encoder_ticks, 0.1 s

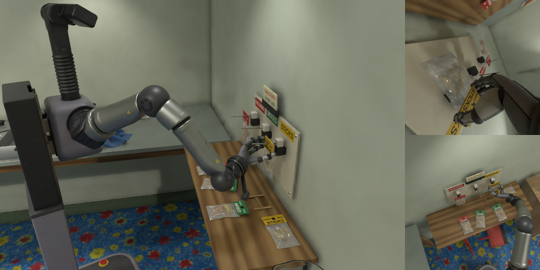R joints 136 42 -36 84 -69 88 -61, 540 -491 218, 92 -32 23, 33 95 0, 64, tips 13 2 104, 17 79 106, 4 80 105, -11 78 102. Torso joints 722. Base. Camera -91 -1182 688, 45 79 -41, 86 -50 -2
3601,2523,1637,3003,1267,3044,1350,64,13,2,104,17,79,106,4,80,105,-11,78,102,722,0,0,2048

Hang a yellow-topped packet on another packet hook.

3595,2538,1650,2993,1257,3043,1350,49,13,8,104,17,76,106,4,78,105,-10,77,102,722,0,0,2048
